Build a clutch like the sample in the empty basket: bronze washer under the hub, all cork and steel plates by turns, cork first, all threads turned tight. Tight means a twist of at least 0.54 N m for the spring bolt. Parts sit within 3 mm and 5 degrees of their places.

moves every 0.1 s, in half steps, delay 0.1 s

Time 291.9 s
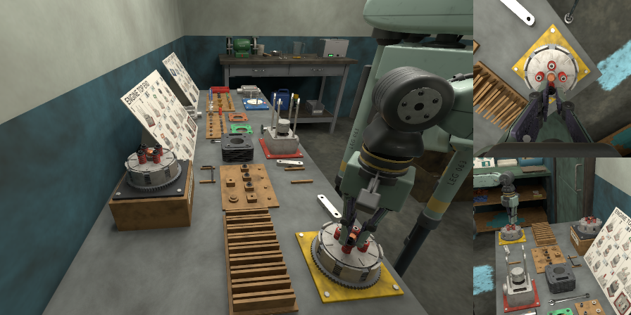C531 R553581320500600500586499448012e641530305

R500500500500384500500e505478509
R501500502500386500500e501490504
R498500501500384500500e500498500
R498500501500384500500e499502498
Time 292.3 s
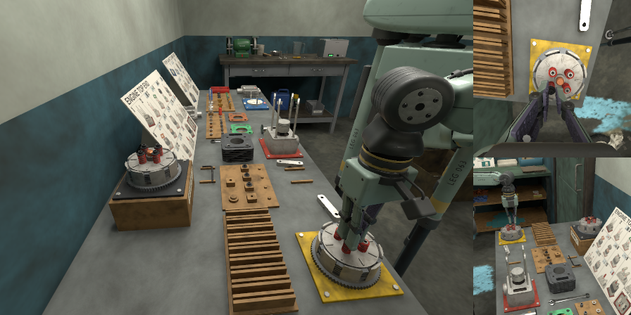C531 R553581320501600500595500532012e642524308

R498500501500384500500e498496501
R498500501500386500500e499502498
R498500501500384500500e501494502
R498500501500384500500e502500499
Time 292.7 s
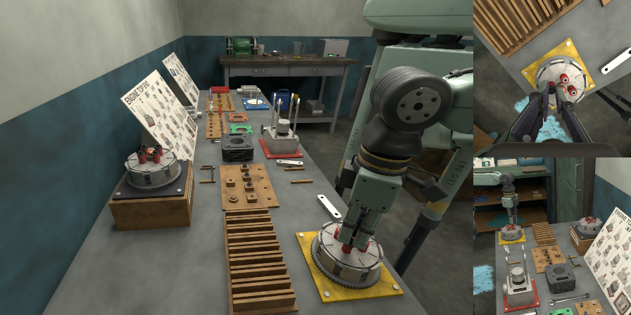C531 R552581321501600500537500593012e641523308

R500500500500384500500e500500500
R499500498500382500500e500500500
R499500498500382500500e499502498
R497500500500386500500e497504497
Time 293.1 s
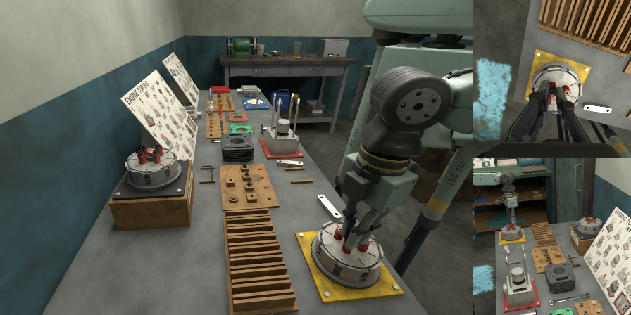C531 R552581321501600500452500588012e641523308

R497500500500384500500e497504497
R499500498500382500500e500506497
R500500497500384500500e501498502
R500500497500386500500e502504499
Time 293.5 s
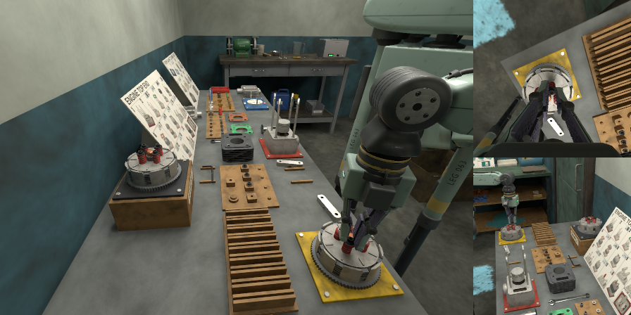C531 R552581320500600500402500519012e641524307

R500500500500386500500e503494503
R500502500500384500500e501496502
R502504499500386500500e500490506
R500502497500424500500
